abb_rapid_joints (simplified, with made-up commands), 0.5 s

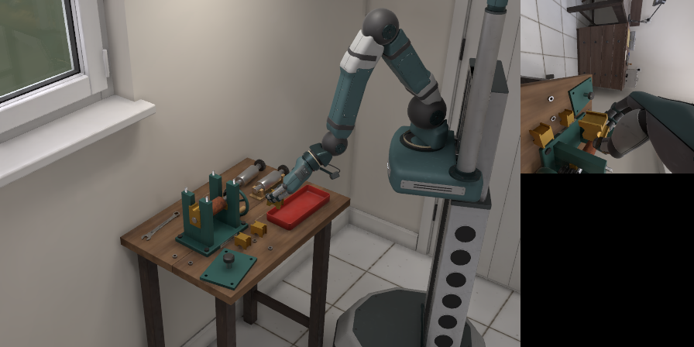R joints -33 28 140 -45 -62, 480 246 176, 73 -16 -67, 21 98 0, 22, tips 16 27 124, 23 65 126, 7 65 125. Torso joints 658. Base. Camera 168 1896 1266, 18 -84 -52, -98 -21 0
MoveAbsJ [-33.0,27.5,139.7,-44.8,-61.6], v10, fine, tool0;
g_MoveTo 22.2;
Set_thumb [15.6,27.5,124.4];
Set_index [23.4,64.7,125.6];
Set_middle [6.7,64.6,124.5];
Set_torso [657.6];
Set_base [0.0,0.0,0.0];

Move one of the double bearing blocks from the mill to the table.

MoveAbsJ [-33.2,49.7,132.9,-60.3,-61.5], v300, fine, tool0;
g_MoveTo 7.5;
Set_thumb [17.6,53.4,115.4];
Set_index [21.4,49.9,120.8];
Set_middle [6.0,54.1,120.1];
